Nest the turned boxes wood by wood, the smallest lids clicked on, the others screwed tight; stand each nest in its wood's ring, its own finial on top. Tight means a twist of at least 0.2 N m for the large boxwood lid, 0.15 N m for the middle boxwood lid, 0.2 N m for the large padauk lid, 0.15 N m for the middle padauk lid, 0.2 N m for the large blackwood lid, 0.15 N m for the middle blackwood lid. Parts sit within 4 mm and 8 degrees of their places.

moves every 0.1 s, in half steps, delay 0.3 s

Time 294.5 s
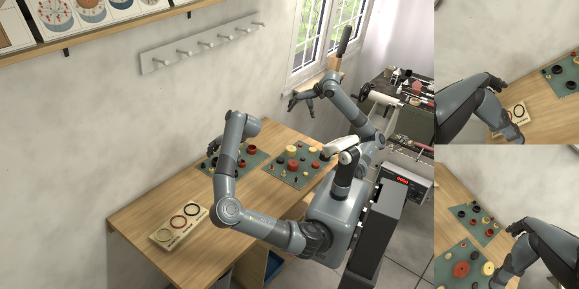C537 R608738635501600500414500551096t517487622i529606624m506607625r482607621e687753597 L513738548500600499585500448096t517513622i529394623m506393625r482393621e511723456

hold
L500498500
L500494500
Re503496497 L500490500e500490500
Re506494495 L500486500e499484498
Re508492494 L502482499e499480498
R499502498e508492494 L502478499e500478500
Re509490492 L500472500e500474500
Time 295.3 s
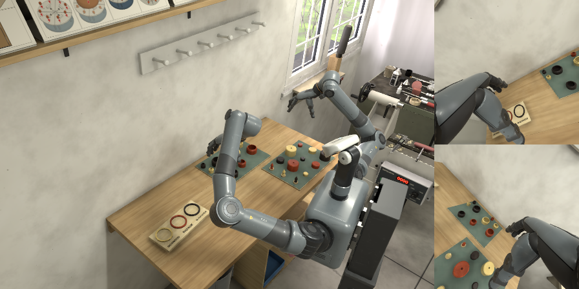C537 R608738635501600500414500551096t517487622i529606624m506607625r482607621e688752596 L513737548500600499585500448096t517513622i529394623m506393625r482393621e511720456

Re510488490 L500470500e500468500
Re511486488 L500466500e499466498
R502502499e513484487 L500464500e500464500
Re513484487 L500462500e500462500
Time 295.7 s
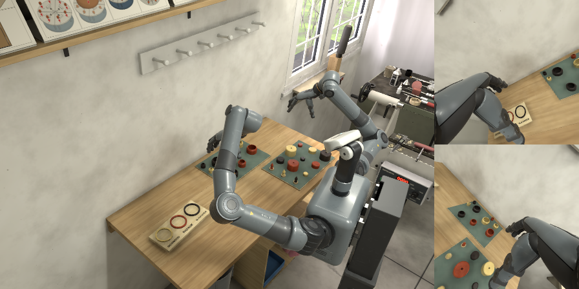C537 R607738635501600500414500551096t517487622i529606624m506607625r482607621e689751595 L513732548500600499585500448096t517513622i529394623m506393625r482393621e511717456

Re510482487 L502458499e500460500
Re511480486 L499456498e500458500
Re511478486 L499458498e500458500
R499500498e511478486 L500458500e500458500
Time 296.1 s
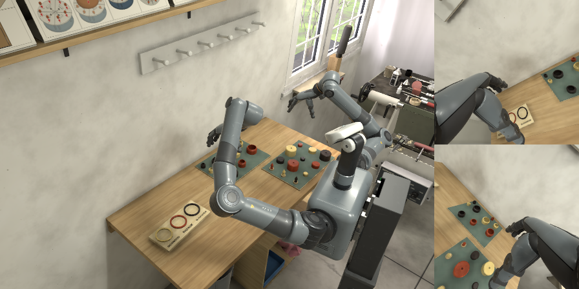C537 R608738635501600500414500551096t517487622i529606623m506607625r482607621e692747592 L513724548500600499585500448096t517513622i529394623m506393625r482393621e511708456

Re510478484 L500456500e500458500
Re510476484 L500456500e500456500
R500498500e510474484 L502460499e500458500
Re510474484 L502462499e500460500
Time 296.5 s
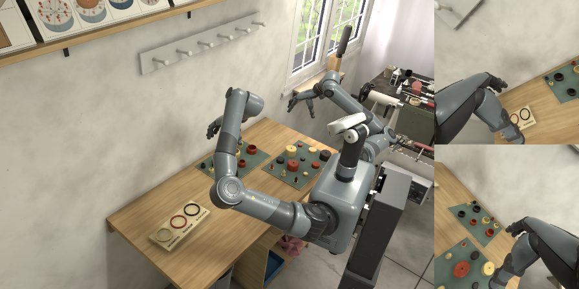C537 R608738635501600500414500551096t517487622i529606623m506607625r482607621e694743589 L513714548500600499585500448096t517513622i529394623m506393625r482393621e511699456

Re510474484 L500462500e500462500
Re509476485 L500466500e499462498
Re507478487 L500470500e499466498
Re507480489 L499472498e500472500
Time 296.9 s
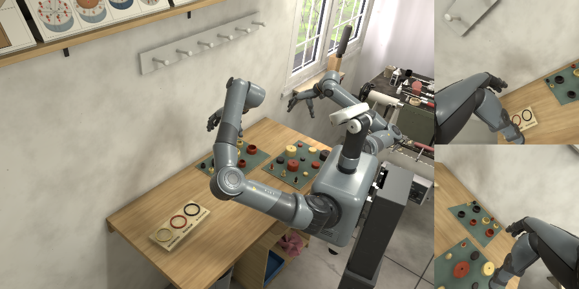C537 R608738635501600500414500551096t517487622i529606623m506607625r482607621e696737586 L513705548500600499585500448096t517513622i529394623m506393625r482393621e511690456

Re504484492 L499476498e500478500
R499498498e502488493 L500480500e500482500
Re503490495 L500484500e500484500
R500498500 L500490500
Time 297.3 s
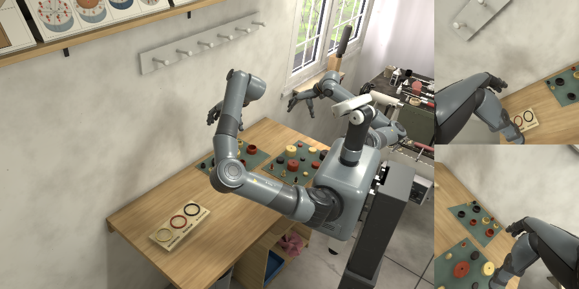C537 R608739635501600500414501551096t517487622i529606623m506607625r482607621e698731582 L513698548500600499585500448096t517513622i529394623m506393625r482393621e511681455

L500494500
hold
hold
hold
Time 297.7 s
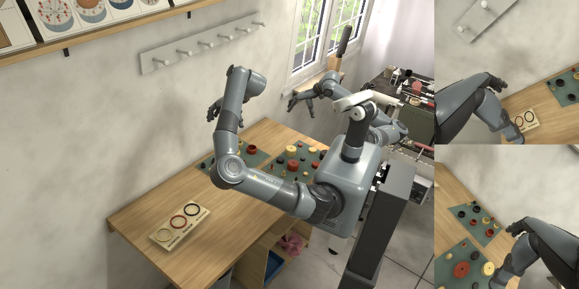C537 R608738635501600500414500551096t517487622i529606623m506607625r482607621e698730582 L513695548500600499585500448096t517513622i529394623m506393625r482393621e511679455

B501500505
B503500519
R497500500 L499500498 B505500538
B507500554
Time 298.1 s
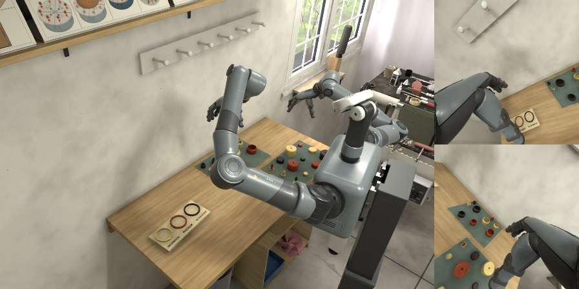C537 R607738635501600500414500551096t517487622i529606623m506607625r482607621e698730582 L513695548500600499585500448096t517513622i529394623m506393625r482393621e511679455

R492498496 L491502495 B509501562
B509501563
B508501558
B507500547
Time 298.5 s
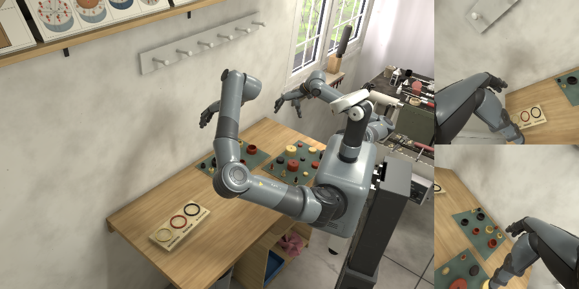C537 R587738633500600500409500541096t517487622i529606623m506607625r482607621e687730590 L505695535500600499591500459096t517513622i529394623m506393625r482393621e513679446

B505500531
R505500503 B502500513
R505500503 L504498505
hold
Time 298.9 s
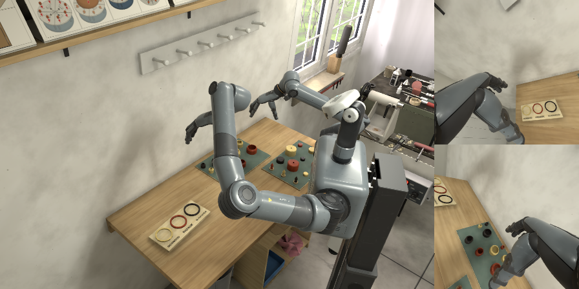C537 R559738626501600501403501525096t517487622i529606623m506607625r482607621e664729601 L494695515500600499597500474096t517513622i529394623m506393625r482393621e518679428

hold
hold
hold
hold
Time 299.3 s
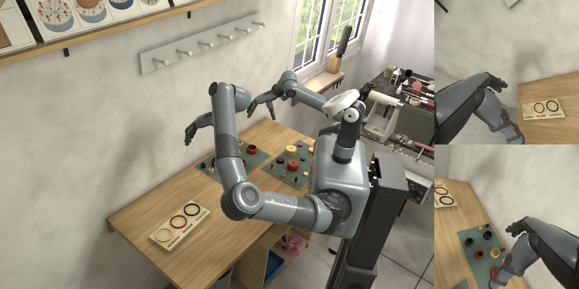C537 R559738626500600500403500524096t517487622i529606623m506607625r482607621e661730601 L494695515500600499597500475096t517513622i529394623m506393625r482393621e519679426

Rr500499500
Rr502482501
Rr504452490
Rr505439462
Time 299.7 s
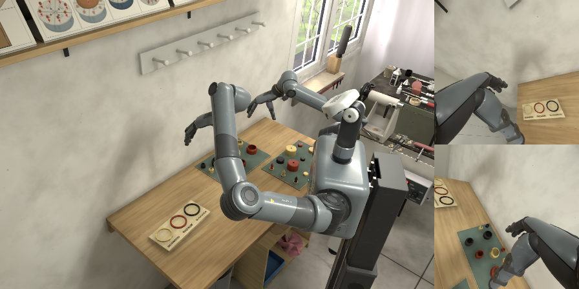C537 R558738626501600501403500524096t517487622i529606623m506607625r482607621e661730601 L494695515500600499597500475096t517513622i529394623m506393625r482393621e519679426

Rr503458451
Rr501484464
Rr500498482
Rr500500492
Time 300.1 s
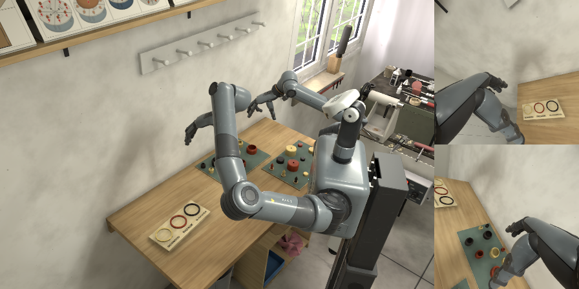C537 R558738626500600501403500524096t517487622i529606623m506607625r487542586e661730601 L494695515500600499597500475096t517513622i529394623m506393625r482393621e519679426

R503502500t500502501i500498501m500498500r500500495
R516520500t500507502i499493501m500492500 L495504491500496500500
R534542501500498500500t500511502i499489501m500488500 L489510480500494500500
R556566499500488500500t500510501i499488500m500488500 L479518465500488500500
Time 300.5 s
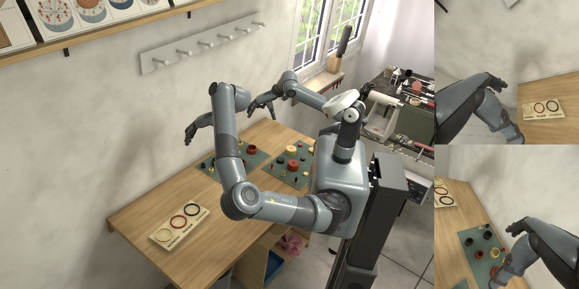C537 R559738626500600501403500524096t517488622i529606624m506607625r487541567e661730601 L494695515500600499597500475096t517513622i529394623m506393625r482393621e519679426

R573584497500478500500t500512500i499489500m500488500 L470526447500480500500
R580594494500472500500t500510500i499488500m500488500 L465538428500474500500
R578596491500470500500t500510500i499488500m500488500 L458544413500468500500
R576596489502470499500t500511500i499489500m500488500 L453552399500462500500
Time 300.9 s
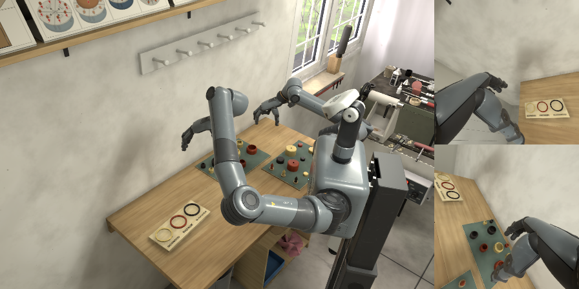C537 R568750626500600501402500518077t517499624i528592625m506594625r487540567e667736594 L490698509500600499598500483096t517513622i529394623m506393625r482393621e520680422

R577596486502470499500t500510500i499490500m500489500e516540425 L456558389500460500500
R576596482500470500500t500509500i500495500m500495500e510536430 L462560381500458500500
R573596479499468498500t500500499e505532437 L469560376500456500500
R575596478500468497500t501511498i499492499m500493498r500500498e498532440 L477560377499458498500
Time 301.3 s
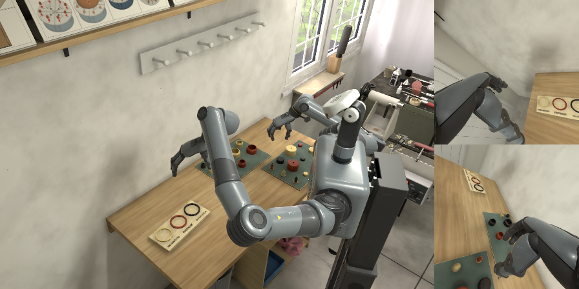C537 R587774624500600501400500492046t517514624i526576625m506576625r487540567e677747572 L480710486500600500599500512096t517513622i529394623m506393625r482393621e525686405

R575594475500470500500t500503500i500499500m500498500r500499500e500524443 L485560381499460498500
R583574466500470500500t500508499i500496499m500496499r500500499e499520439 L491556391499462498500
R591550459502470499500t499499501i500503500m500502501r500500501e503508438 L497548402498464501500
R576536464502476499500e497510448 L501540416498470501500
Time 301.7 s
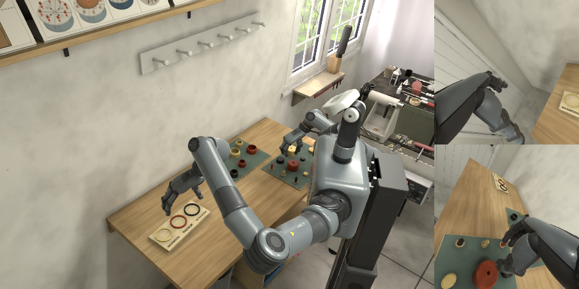C537 R604795619499600501405500469031t518522623i526570624m506571624r487540566e678753558 L475724458501600500590499543096t517513622i529394623m506393625r482393621e536690389

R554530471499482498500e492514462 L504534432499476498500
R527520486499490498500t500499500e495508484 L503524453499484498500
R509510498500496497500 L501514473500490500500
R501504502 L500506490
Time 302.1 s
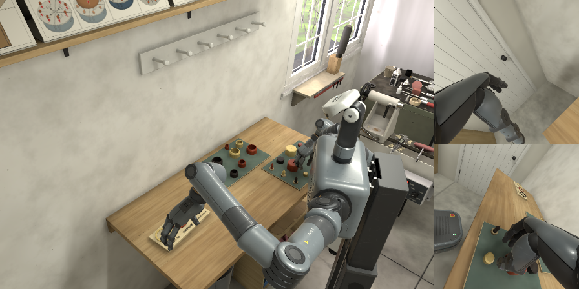C537 R620804612499600501411500454034t517522624i526572624m506572625r487540566e677756548 L476732441501600500579500561096t517513622i529394623m506393625r482393621e544690383

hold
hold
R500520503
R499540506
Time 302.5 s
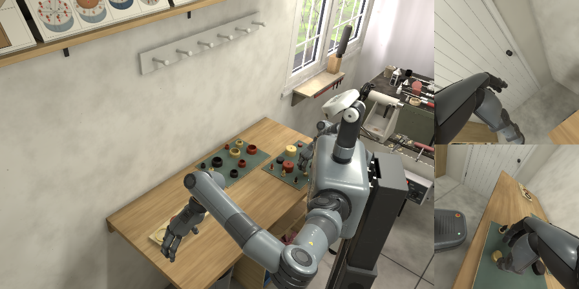C537 R622806611500600501413501451035t517521624i526572624m506572625r487540567e677757545 L476735436501600500575499566096t517513622i529394623m506393625r482393621e548690380

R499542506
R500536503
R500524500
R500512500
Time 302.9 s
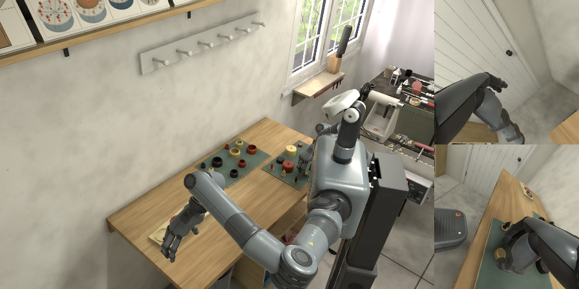C537 R622811612500600501413501451035t517521624i526572624m506572625r487540567e676758546 L476735435501600500575499566096t517513622i529394623m506393625r482393621e548690380

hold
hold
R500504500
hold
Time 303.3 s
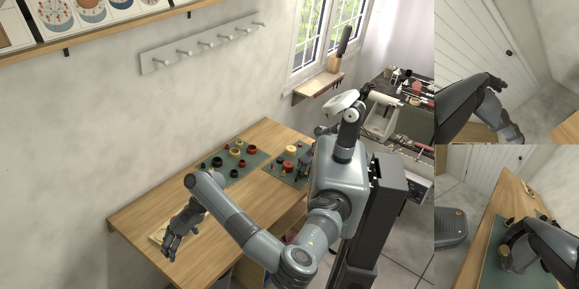C537 R622815612500600501413501451035t517521624i526572624m506572625r487540567e675759546 L476735435501600500575499566096t517513622i529394623m506393625r482393621e548690380

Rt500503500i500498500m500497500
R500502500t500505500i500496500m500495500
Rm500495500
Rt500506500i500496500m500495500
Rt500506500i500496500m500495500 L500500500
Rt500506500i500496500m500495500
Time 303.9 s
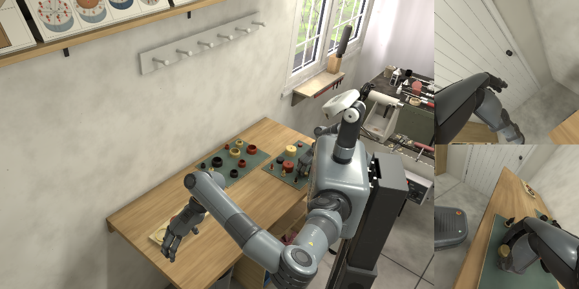C537 R622815612501600502413501451032t516521624i526571624m506570625r487540567e675759546 L476735435501600500575499566096t517513622i529394623m506393625r482393621e548690380

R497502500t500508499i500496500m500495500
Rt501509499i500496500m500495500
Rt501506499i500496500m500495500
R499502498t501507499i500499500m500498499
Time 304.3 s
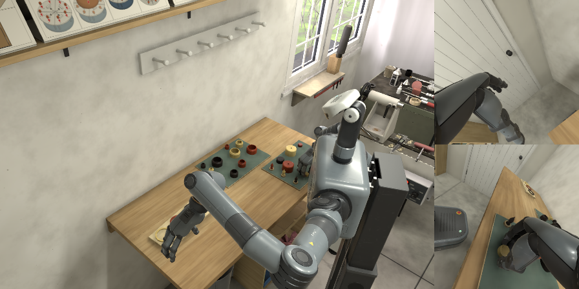C537 R622815612501600502413501451024t516523624i525565624m506563625r487540567e675759546 L476735435501600500575499566096t517513622i529394623m506393625r482393621e548690380

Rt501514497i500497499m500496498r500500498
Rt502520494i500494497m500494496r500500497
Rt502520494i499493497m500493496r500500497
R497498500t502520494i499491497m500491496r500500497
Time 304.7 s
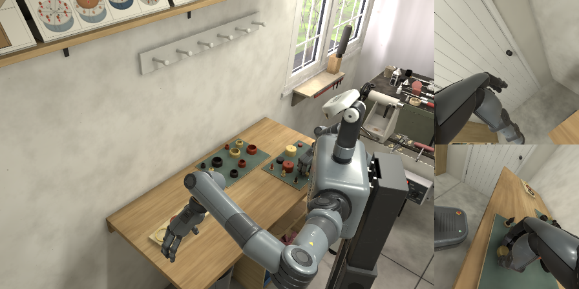C537 R622815612501600502413501451020t516525624i525563625m506560625r487540567e675759546 L476735435501600500575499566096t517513622i529394623m506393625r482393621e548690380

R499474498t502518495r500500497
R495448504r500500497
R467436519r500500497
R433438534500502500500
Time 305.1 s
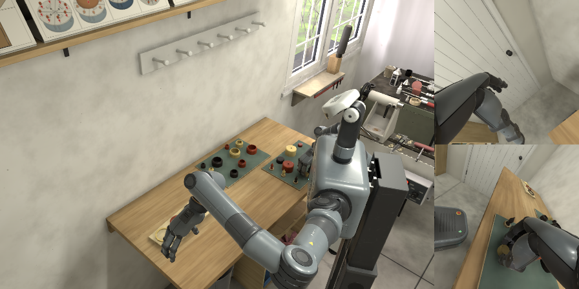C537 R622815612500600501413501451017t516528624i525564624m506560624r487540563e675759546 L476735435501600500575499566096t517513622i529394623m506393625r482393621e548690380

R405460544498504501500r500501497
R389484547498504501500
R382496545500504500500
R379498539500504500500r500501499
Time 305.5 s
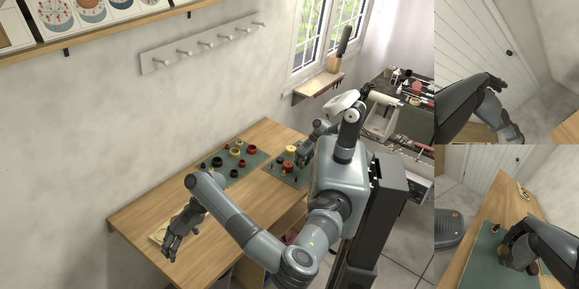C537 R612801617500600502412501452017t516528624i525564624m506560624r487540559e673759557 L476735435501600500575499566096t517513622i529394623m506393625r482393621e548690380

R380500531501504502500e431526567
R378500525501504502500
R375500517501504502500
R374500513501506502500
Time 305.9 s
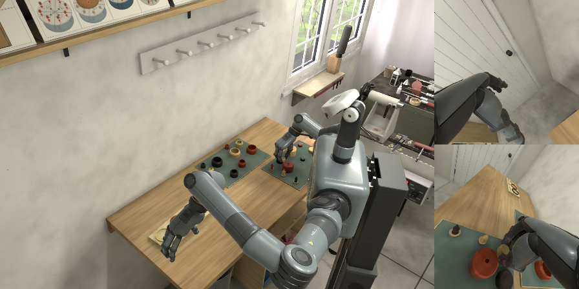C537 R589801625500600500411500454017t516528624i525564624m506560624r487541557e663763571 L476735436501600500575499566096t517513622i529394623m506393625r482393621e548690380

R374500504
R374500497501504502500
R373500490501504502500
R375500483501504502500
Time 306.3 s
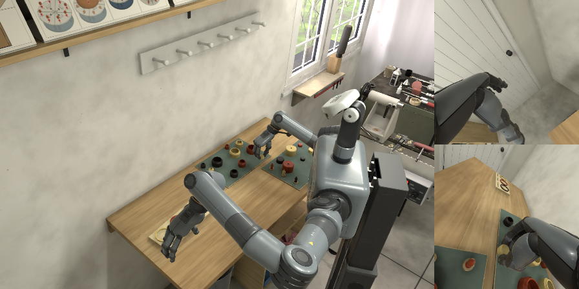C537 R562800629500600500410500457017t516528624i525564624m506560624r487542557e646767584 L476735435501600500575499566096t517513622i529394623m506393625r482393621e548690380

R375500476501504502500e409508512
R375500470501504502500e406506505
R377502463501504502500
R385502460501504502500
